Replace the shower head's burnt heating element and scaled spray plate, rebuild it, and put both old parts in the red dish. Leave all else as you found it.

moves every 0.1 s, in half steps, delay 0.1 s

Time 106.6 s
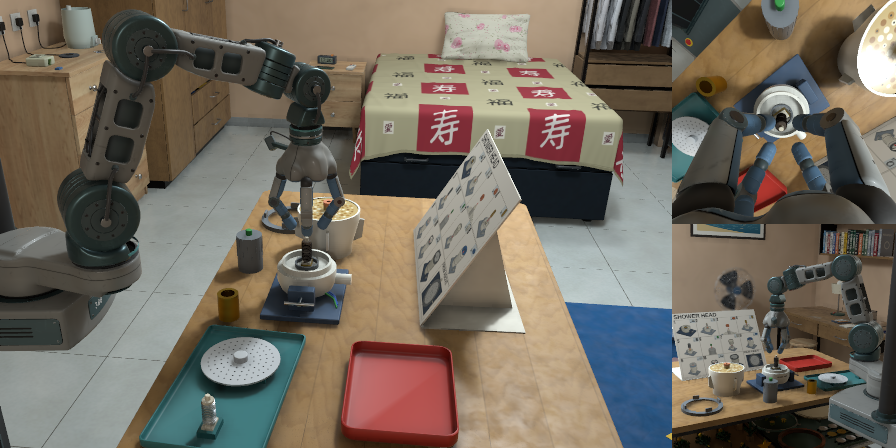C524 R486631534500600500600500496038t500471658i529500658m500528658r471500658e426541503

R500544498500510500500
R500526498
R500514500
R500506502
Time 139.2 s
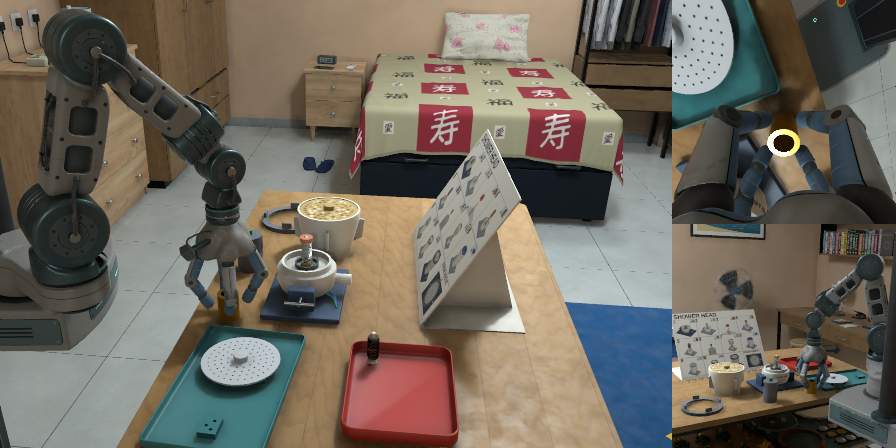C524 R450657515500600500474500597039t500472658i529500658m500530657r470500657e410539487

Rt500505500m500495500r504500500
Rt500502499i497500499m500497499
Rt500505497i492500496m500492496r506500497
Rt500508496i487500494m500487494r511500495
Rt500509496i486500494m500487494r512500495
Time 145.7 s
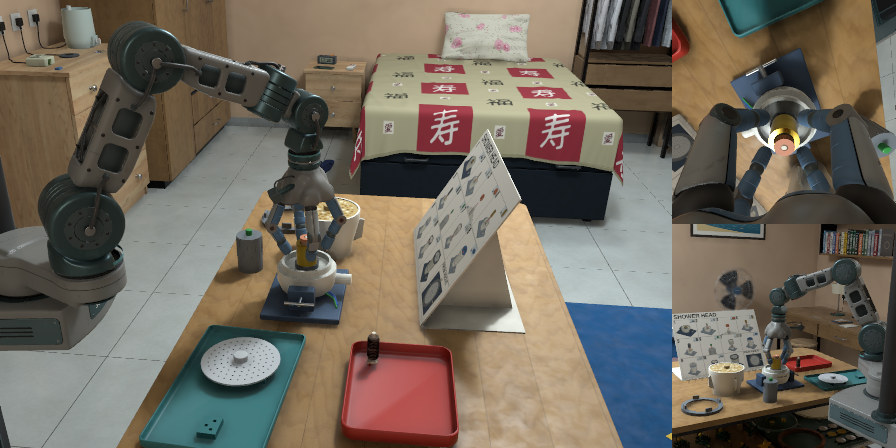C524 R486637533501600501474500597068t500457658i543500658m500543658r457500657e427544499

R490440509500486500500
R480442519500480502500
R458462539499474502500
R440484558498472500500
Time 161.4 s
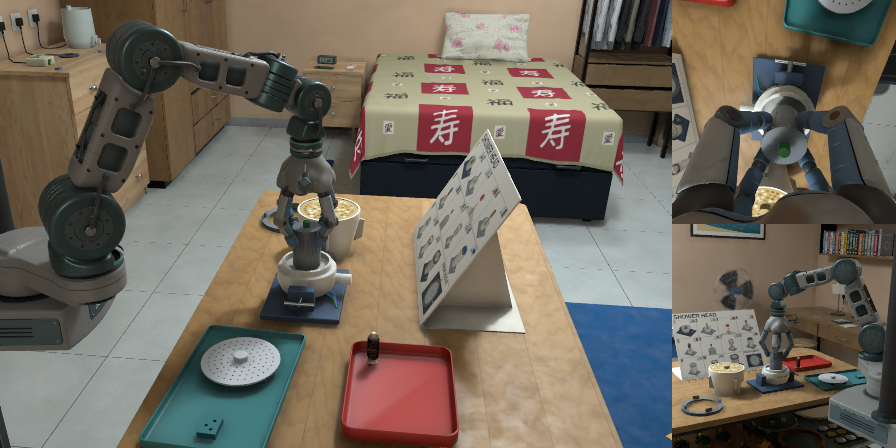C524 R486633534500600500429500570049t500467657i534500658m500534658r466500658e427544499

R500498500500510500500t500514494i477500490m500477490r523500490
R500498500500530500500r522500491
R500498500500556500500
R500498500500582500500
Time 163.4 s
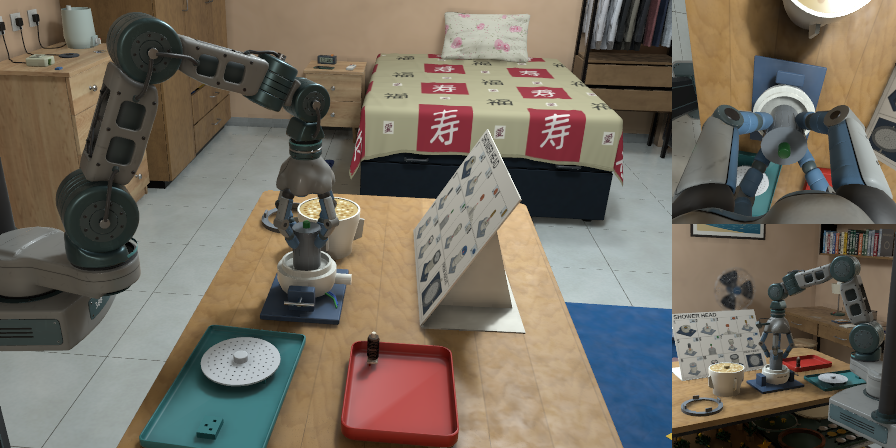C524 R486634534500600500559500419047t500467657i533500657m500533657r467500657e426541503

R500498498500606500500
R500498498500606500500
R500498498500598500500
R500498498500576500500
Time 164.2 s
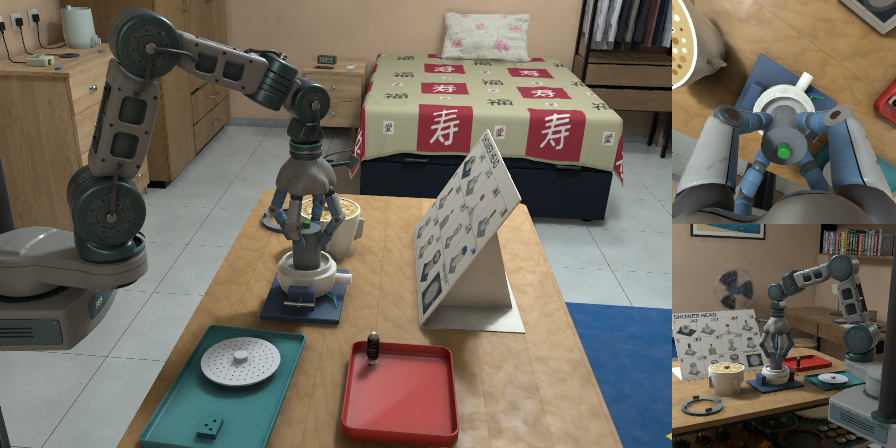C524 R486634534500600500465500406047t500467657i533500657m500533657r467500657e426540506

Rt500511496i481500492m500481492r519500492
R500498498500496500500t500505498i492500497m500492497r508500497
R500498498500492500500t500499500i501500500m500501500r499500500
R500498498500486500500t500497500i503500500m500503500r497500500
R500498498500468500500t500496500i504500500m500505500r496500500
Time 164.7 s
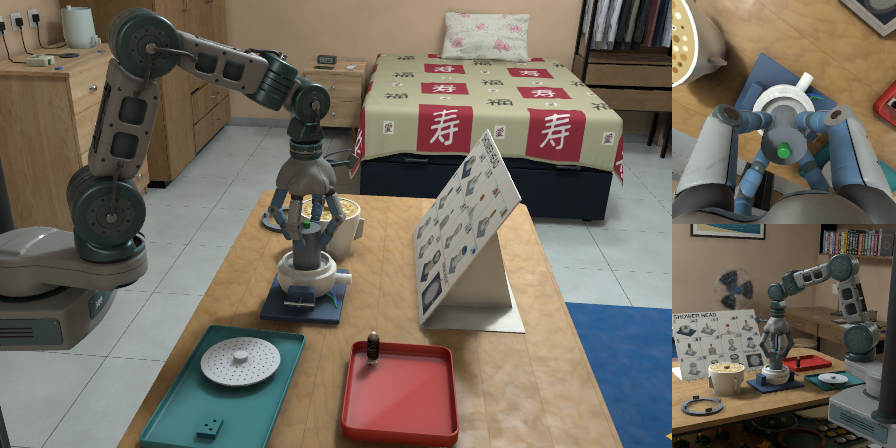C524 R486634534500600500469500405052t500465657i535500657m500535657r465500657e426540506

R500498500500446500500t500492500i509500500m500508500r492500500
R500500500500422500500t500492500i507500500
R500500500500404500500t500496500
R500500500500394500500e503506487
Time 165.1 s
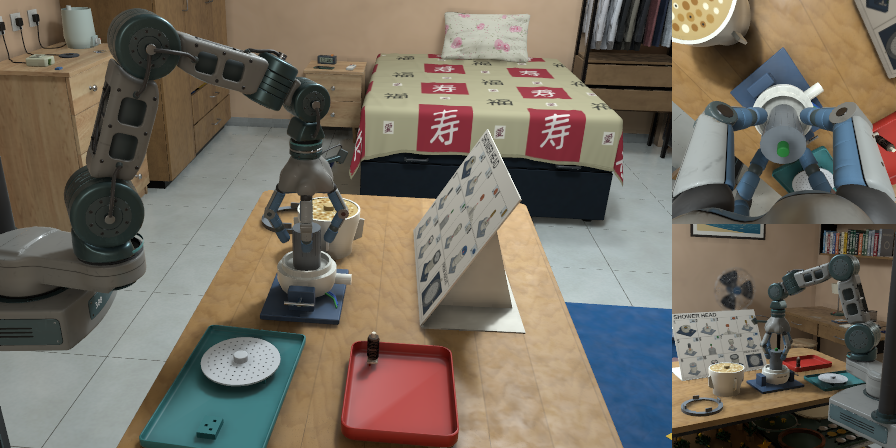C524 R486634534500600500522500402067t500457657i543500657m500542657r457500657e426541504

R500500500500394500500t500501501
R498500500500394500500
R500500500500394500500
R500500500500394500500
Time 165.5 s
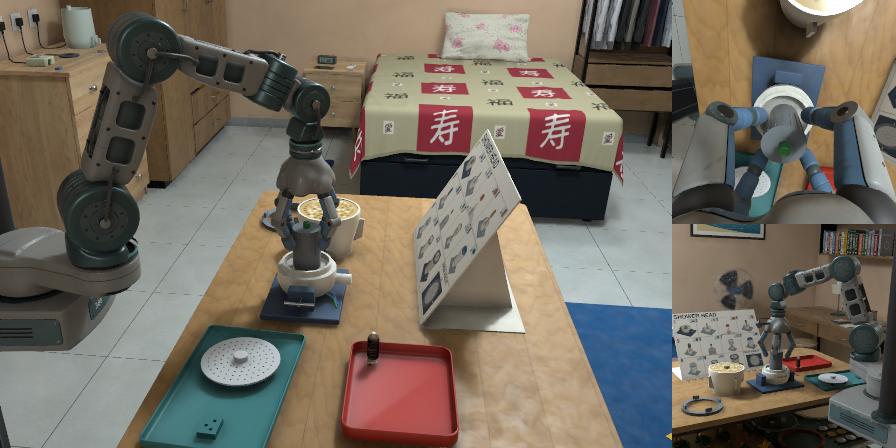C524 R486634534500600500584500446067t500457658i543500657m500543657r457500657e426542502

R500500500500394500500
R500500500500394500500
R500500500500394500500
R500500500500394500500
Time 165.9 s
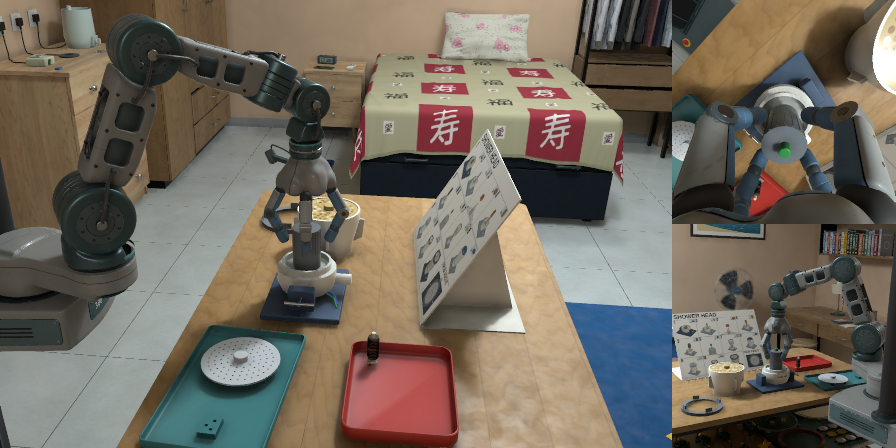C524 R486634534500600500598500521067t500457658i543500657m500543657r457500657e427542501

R500500500500394500500
R500500500498394500500
R500500500498394500500
R500500500500396500500
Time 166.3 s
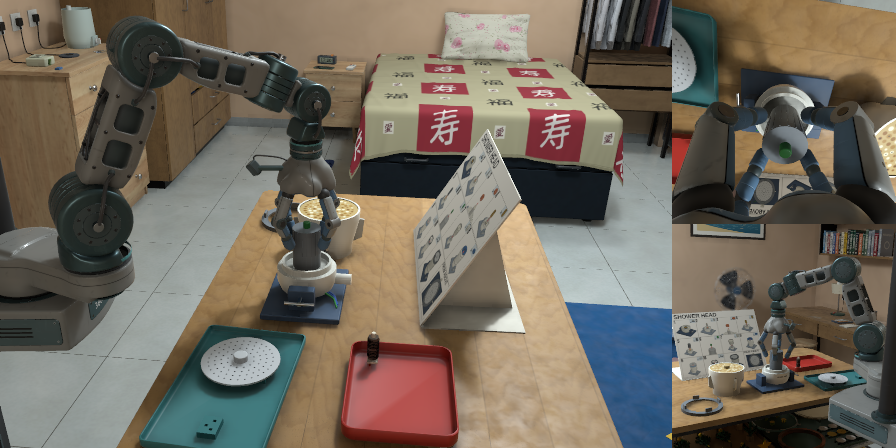C524 R486634534500600500555500584067t500457658i543500657m500543657r457500657e427543501

R500500500500396500500
R500498500500394500500
R500500500500394500500e502508491
R500500500500394500500
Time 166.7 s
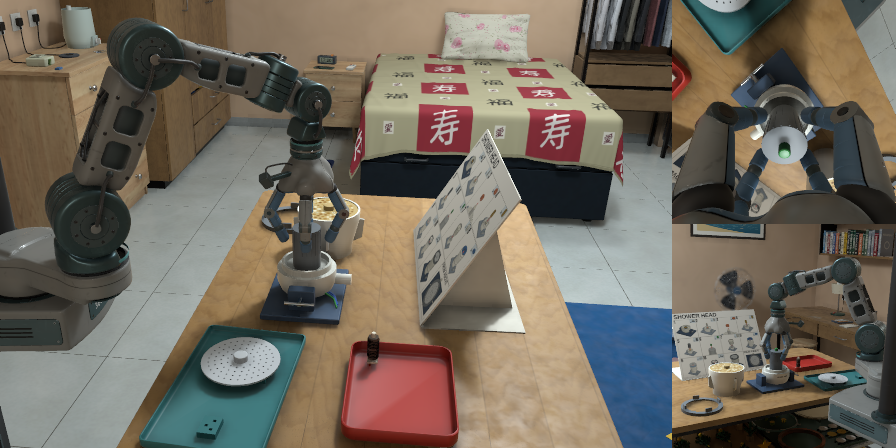C524 R486634534499600500481500598067t500457658i543500657m500543657r457500657e428544500

R500500498500398498500
R500500502500418498500
R499500502500442500500
R500500500500470500500
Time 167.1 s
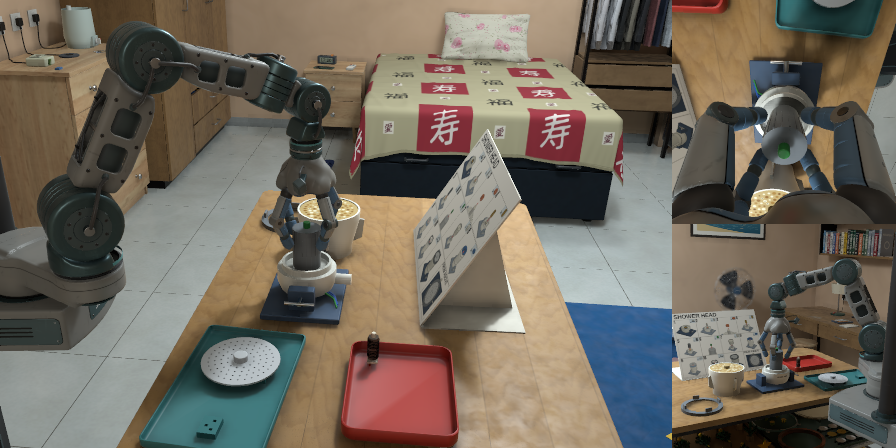C524 R486634534500600500428500570067t500457658i543500657m500543657r457500657e427545499

hold
hold
hold
Rt500513500i488500500m500488500r512500500
hold
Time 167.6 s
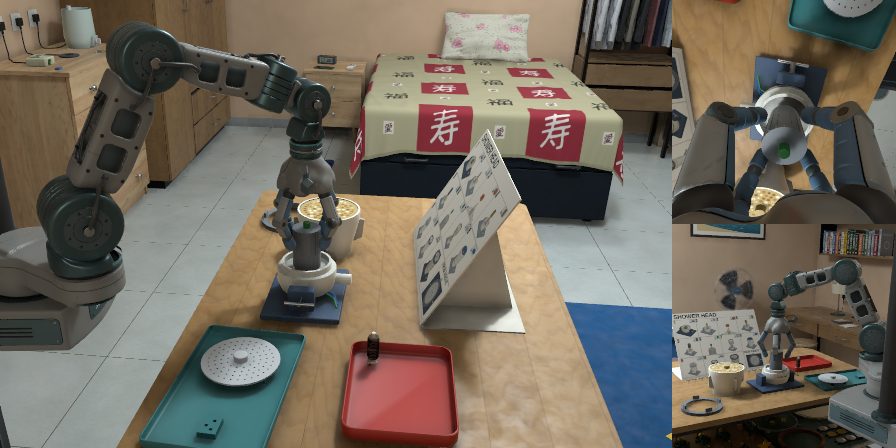C524 R486634534500600500425500567062t500460658i541500657m500541657r459500657e427545499

Rt500506499i489500500m500489500r512500500
Rt500501499i498500500m500501500r501500500
Rt500508497i492500497m500491497r508500497
Rt500514495i483500493m500482493r517500493
Rt500518494i476500490m500475490r524500490
Rt500517494i477500490m500476490
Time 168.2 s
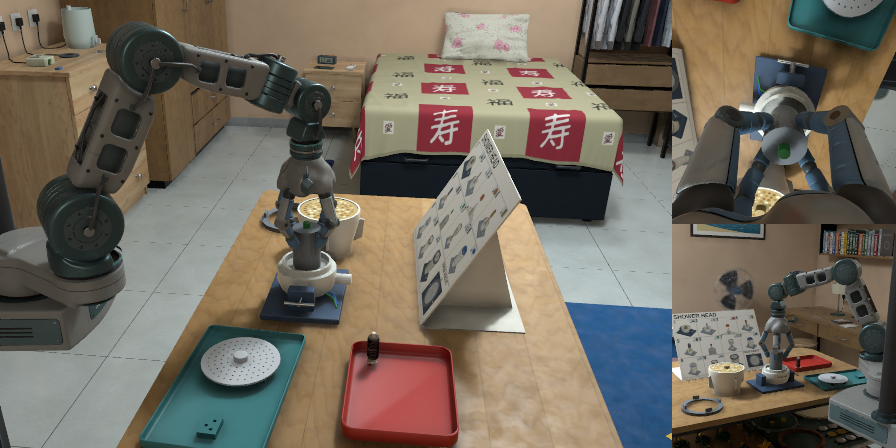C524 R486634534500600500425500567048t500468657i533500657m500534657r466500657e427545499

R500498500500512500500
R498498500500534500500
R498498500500560500500
R500500500500582500500
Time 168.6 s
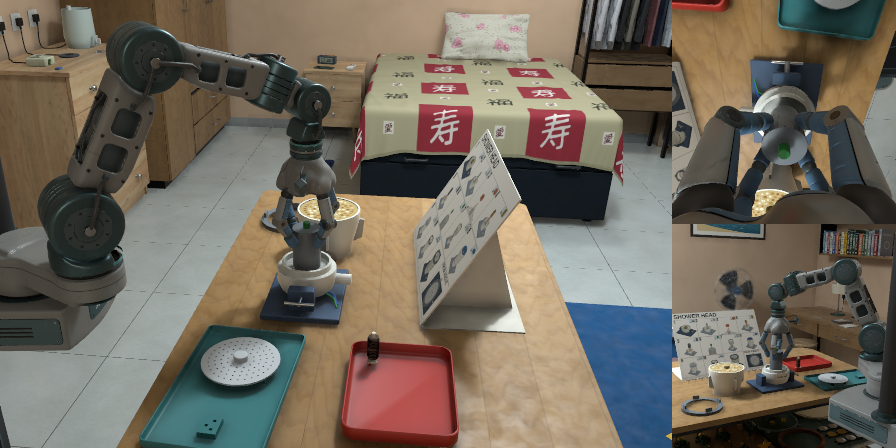C524 R486634534500600500443500582047t500468657i533500657m500534657r467500657e427544499

R500500500500594500500
R500498500500598500500
R500498500502598500500
R500500500502598500500
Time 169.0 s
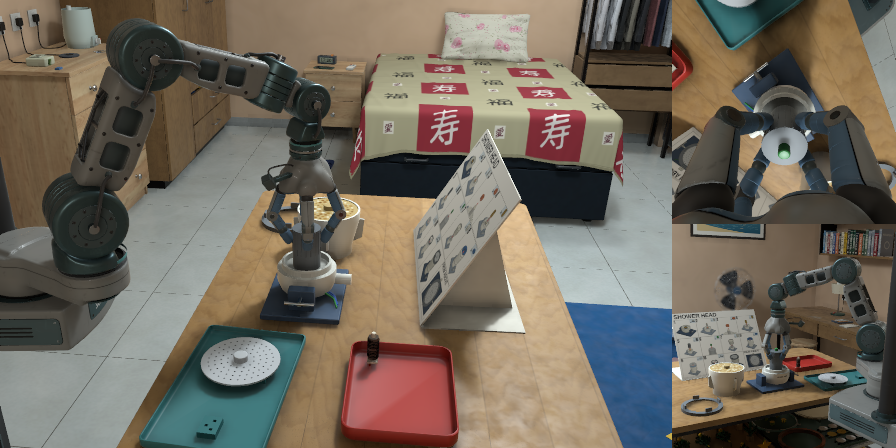C524 R486634534500600500510500600047t500468657i533500657m500534657r467500657e427543500

R500500500500598500500
R500498502500600502500
R500498500500600500500e501502498
R500500500500598500500
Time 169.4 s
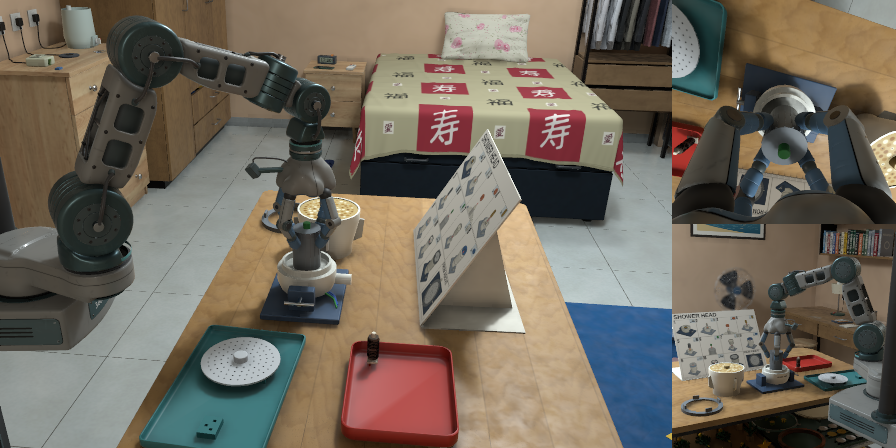C524 R486634534500600500573500568047t500468657i533500657m500534657r467500657e427543501

R502500500502598500500
R502500500502598500500
R502498500500598500500
R502498500500598500500
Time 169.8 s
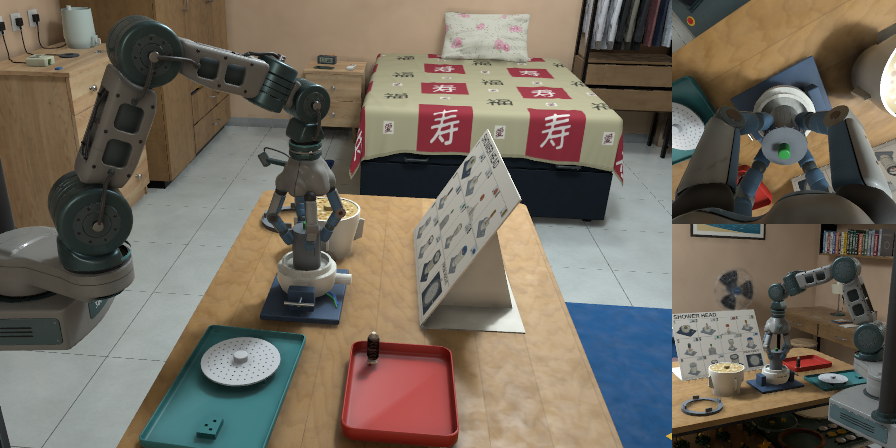C524 R486634534500600500600500503047t500468657i533500657m500534657r467500657e427542501

R502500500500600500500
R502500500502600500500
R501500498500596500500
R501498498500590500500
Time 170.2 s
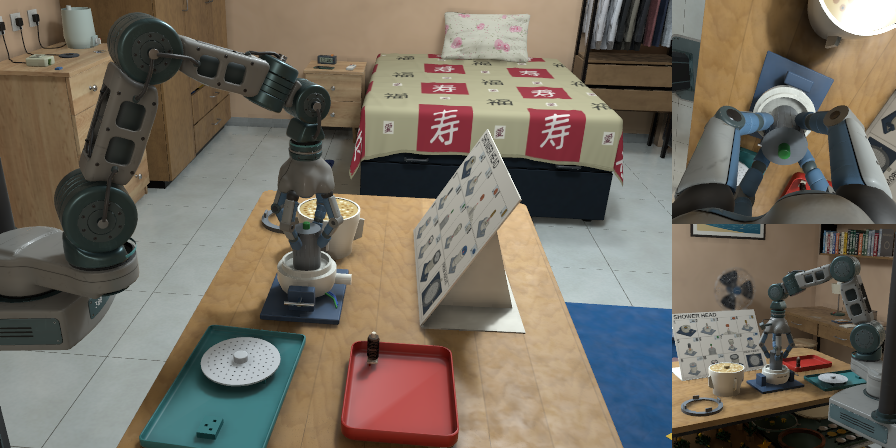C524 R486634534500600500577500437047t500468657i533500657m500534657r467500657e427542503

R501498498500582500500
R500498498500572500500
R500498498500560500500
R500498498500550500500
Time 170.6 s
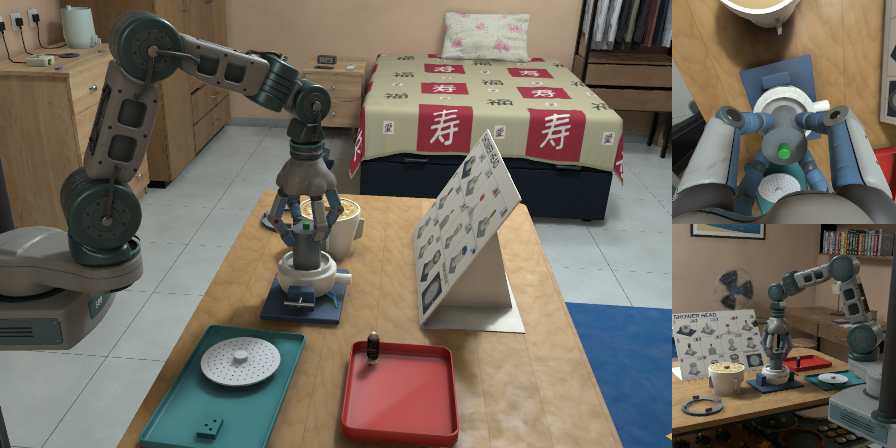C524 R486634534500600500534501406047t500468657i533500657m500534657r467500657e427541504

R500500498500542498500
R500500498500534498500
R500498498500528500500
R500498498500526500500
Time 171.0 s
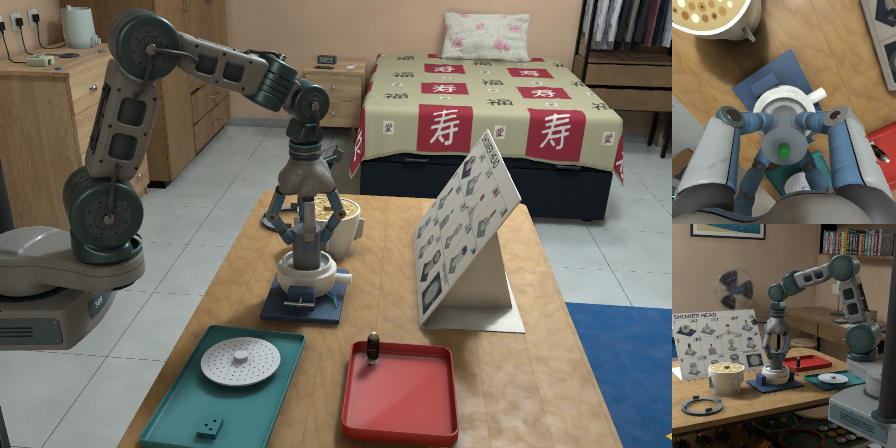C524 R486634534500600500509500400047t500468657i533500657m500534657r467500657e426540505

R500498498500526500500
R500498498500524500500
R500498498500524500500
R500498498500524500500e501502496
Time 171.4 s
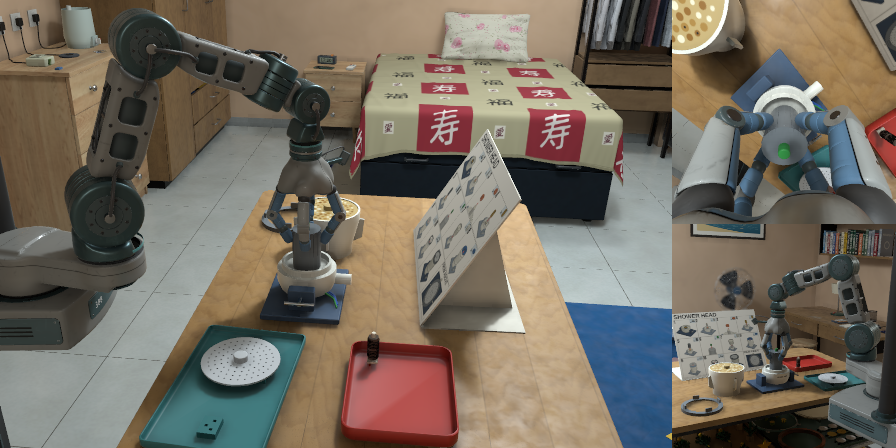C524 R486634534500600501492501400047t500468657i533500657m500534657r467500657e426540505

R500498498500524500500
R500500500500494500500
hold
hold
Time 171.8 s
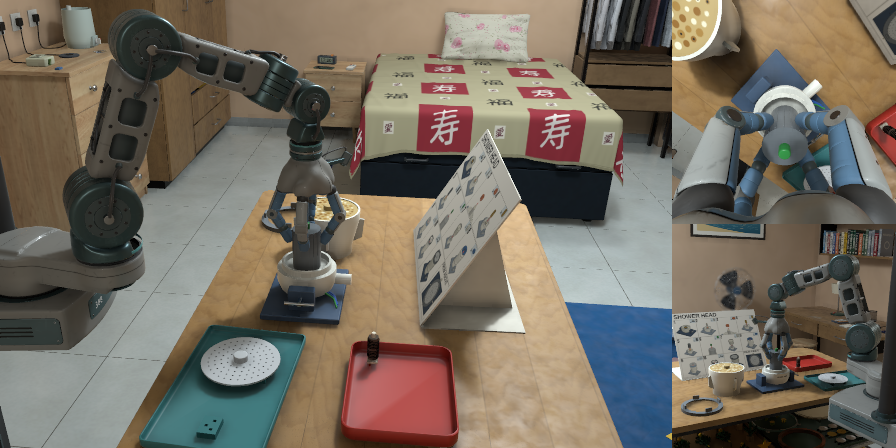C524 R486634534500600500493500400047t500468657i533500657m500535657r467500657e426541504

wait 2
R500498498t500508498i488500496m500487496r512500496
Rt500501500i499500500m500499500r499500500
R500496498t500498500i502500500m500502500r498500500
R500494498t500496500i504500500m500504500r496500500
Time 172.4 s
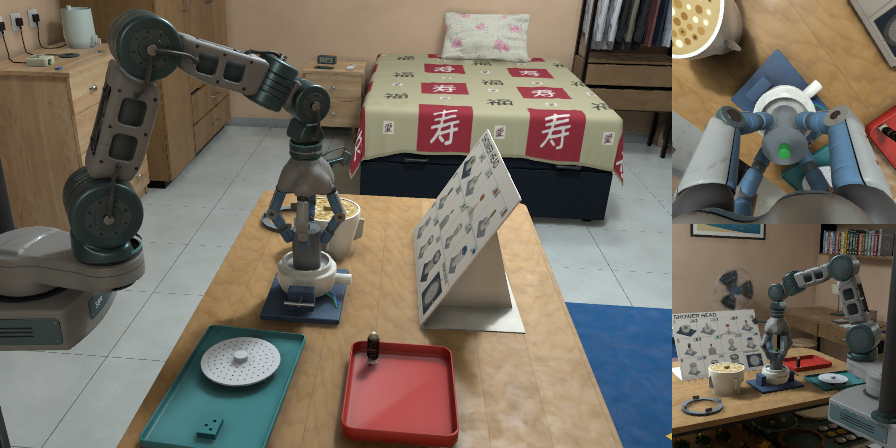C524 R486634534500600500492501400050t500467658i534500658m500536658r465500658e426541504

R500486500t500489499i510500499m500510499r490500499
R500474500500498500500t500476499i522500500m500521500r479500500
R498456500500492500500t500469499i530500500m500530500r470500500
R500440502500480500500t500466500i536500500m500536500r464500500
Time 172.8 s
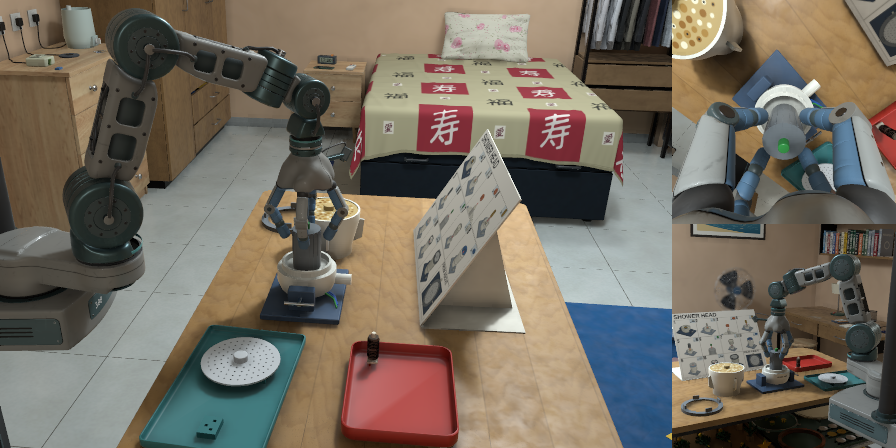C524 R486630534500600500493500400083t500449658i549500658m500550658r451500658e424540503

R503434512500450500500t500470500i533500500m500533500r467500500
R507440527500420500500i522500499m500521499r478500499
R511462555500402500500
R516482583498396500500
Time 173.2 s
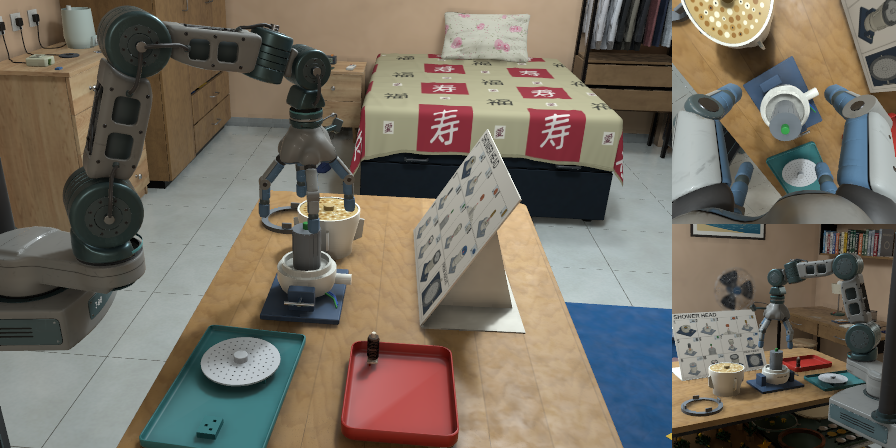C524 R487617538500600501535501406153t500414658i585500658m500586658r415500658e424540505

R520496598498392500500
R521502602500392500500
R520506600500392498500
R520510600500392498500
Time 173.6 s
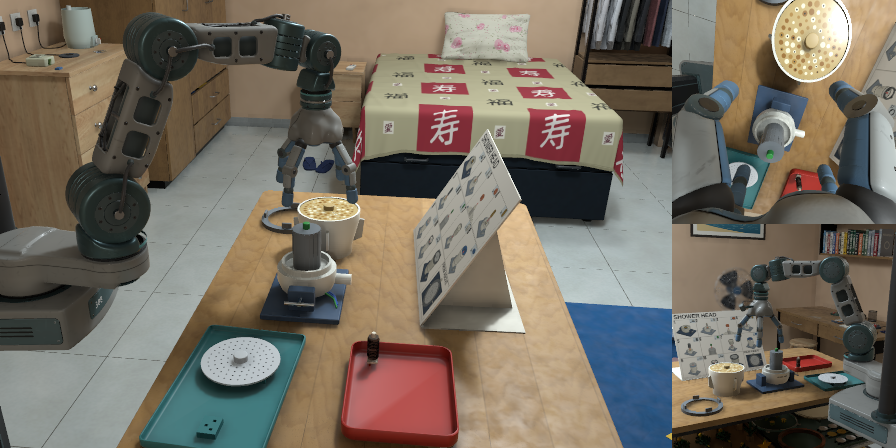C524 R491616558499600500591501459155t500413657i587500658m500587658r413500657e433545519

R518526599500392498500
R518542588500394500500
R517550576502402500500
R514550565501418498500
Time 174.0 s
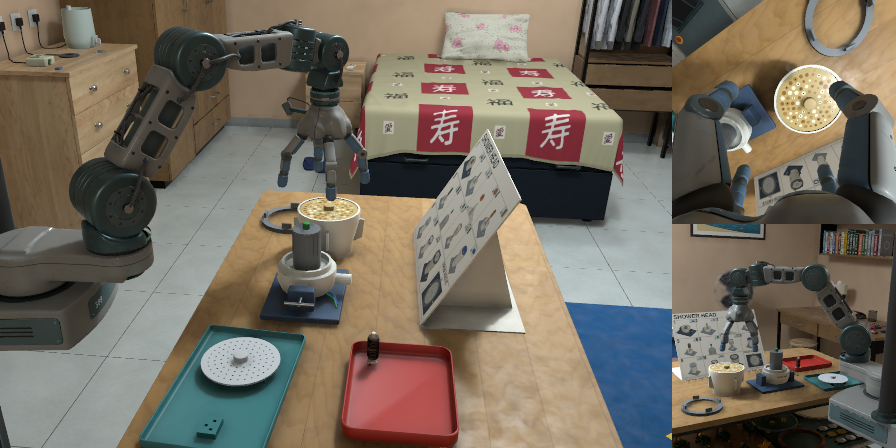C524 R495622578499600499594501535155t500413657i587500658m500587658r413500657e441554533

R509544545501446498500
R504534526501474498500
R503522512
R501514504
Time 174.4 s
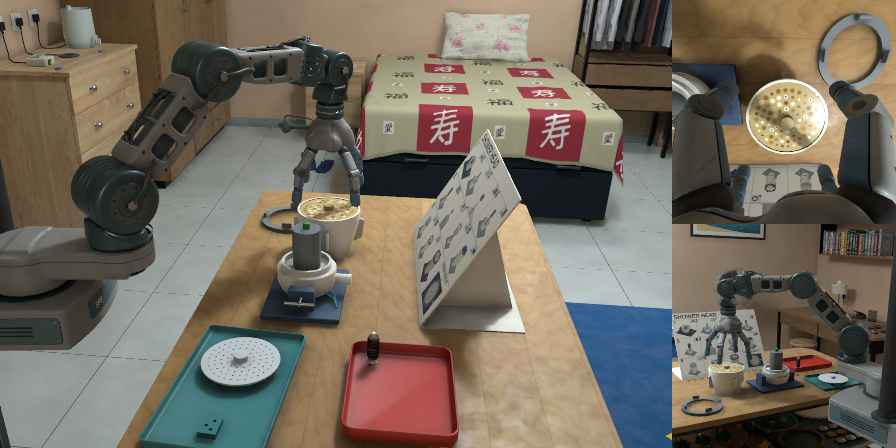C524 R497631586500600500576500565155t500413657i587500658m500587658r413500657e443558538

R500506502500500500500
hold
hold
R500508500
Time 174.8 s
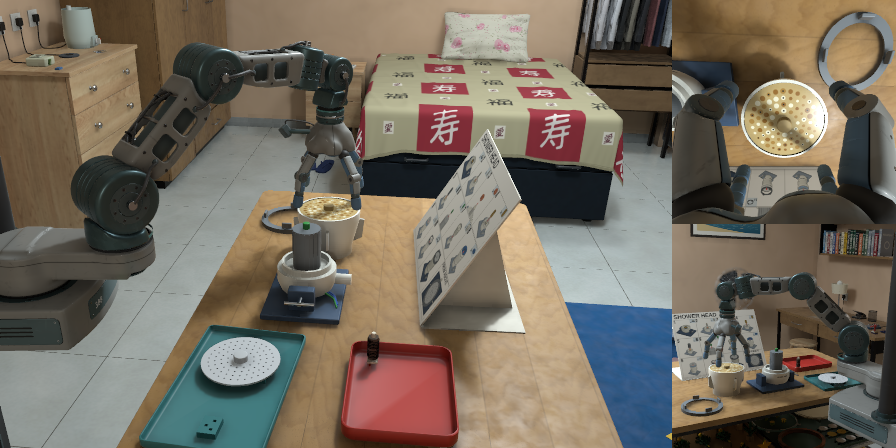C524 R497632586500600500576500565155t500413657i587500658m500587658r413500657e443558538

R498518500
R498532500
R498540500
R500540500
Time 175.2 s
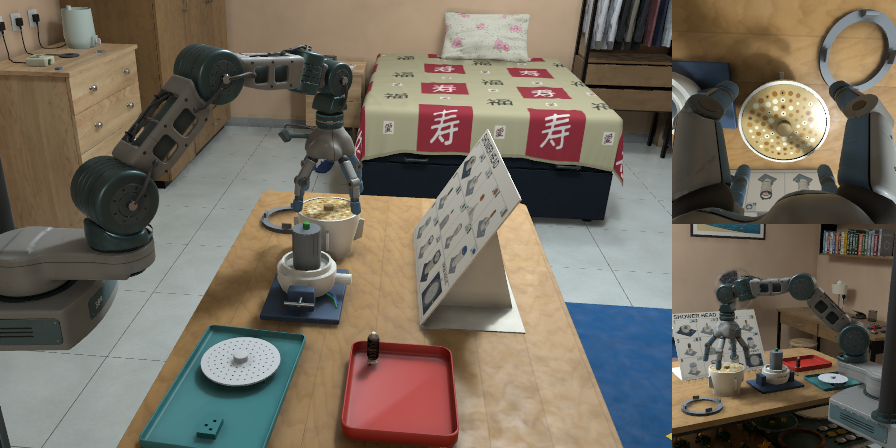C524 R496637587500600500576500565155t500413657i587500658m500587658r413500657e444559539

R500530500
R500520498
R500510498
R500504500
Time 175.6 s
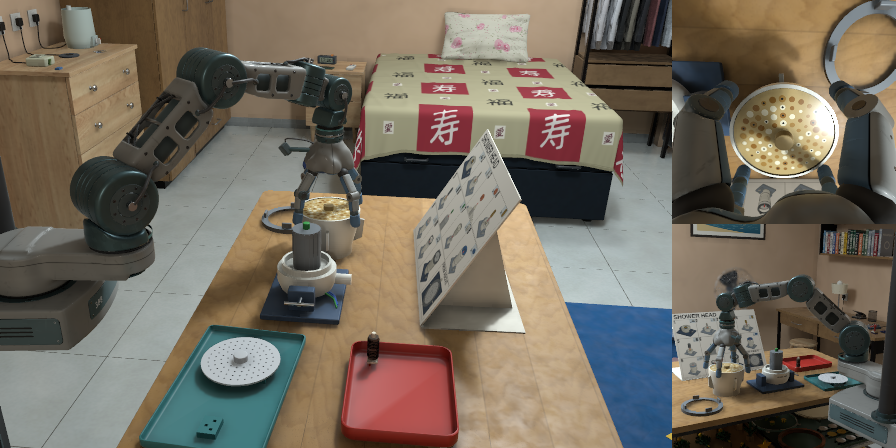C524 R496643587500600500576500565155t500413657i587500658m500587658r413500657e445561539

hold
hold
hold
Rt500512500i488500500m500488500r512500500
hold
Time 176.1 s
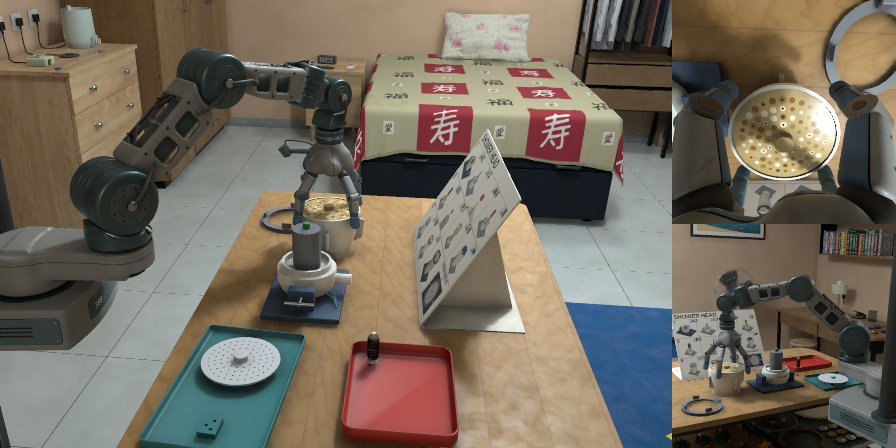C524 R496643587500600500576500565150t500416658i585500658m500585658r415500658e445561539

Rt500511500i489500500m500489500r512500500
Rt500501501i498500501m500498501r503500501
Rt500509502i485500503m500485503r515500503
Rt500518502i471500502m500471502r529500502
Rt500522501i465500500m500465500r535500500
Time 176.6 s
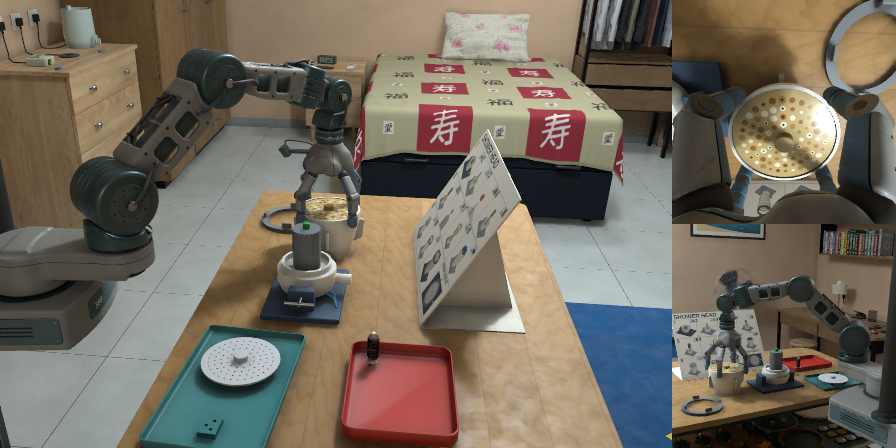C524 R496643587500600500576500565134t500424658i577500658m500577658r424500658e445561539

hold
R500494500
R500482500
R500462498500498500500
R498442492500494500500
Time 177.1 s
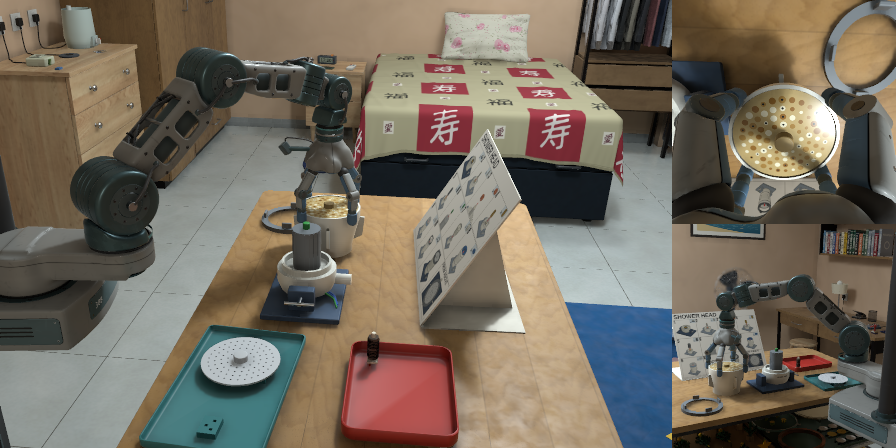C524 R496640586500600500576500565133t500424658i576500658m500576658r424500658e444559539

R499420486500484500500e489482480
R496404476500472500500e488478474
R492398461500458500500e482472467
R487402448500448500500e480468460
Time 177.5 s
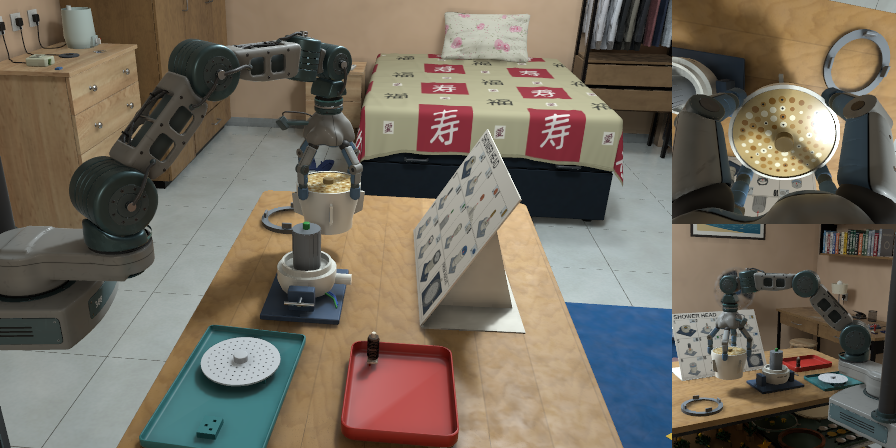C524 R495621582500600500561499579133t500424658i576500658m500576658r424500658e441554534

R486406435498442500500e478470454
R487410431498442500500e481474449
R484418426498442500500e480478445
R482430420498442500500e477478442
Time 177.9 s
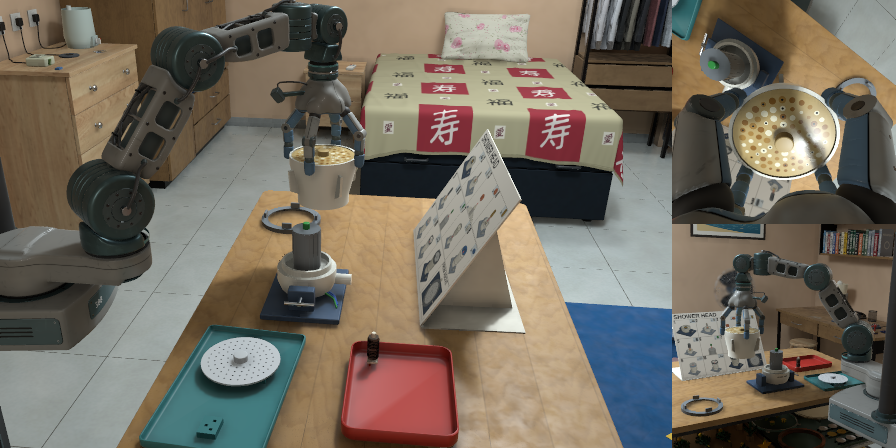C524 R492602568501600500524500597133t500424658i576500658m500576658r424500658e437548523

R482450408500442500500e470476435
R481474398500442500500e463476425
R478494392498442500500
R478504394499442502500
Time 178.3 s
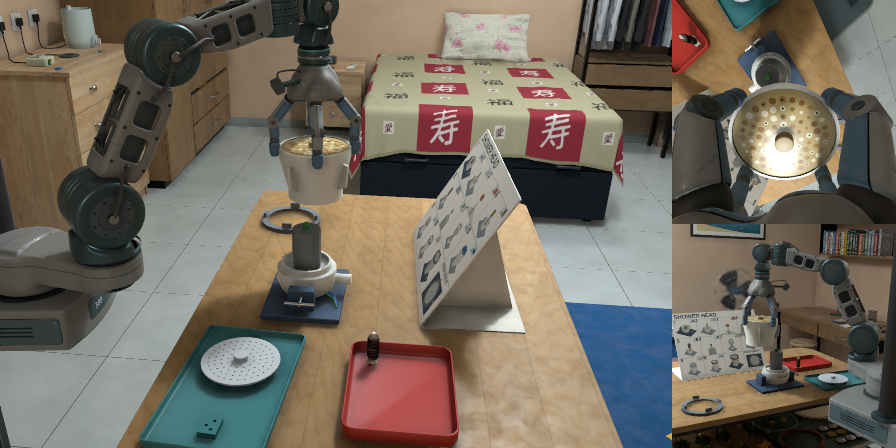C524 R488596547501600500481500598133t500424658i576500658m500576658r424500658e429543507

R483524416500442502500e460478444
R489552447500442502500e471486466
R494576477498448500500e487500482
R500586490498458500500
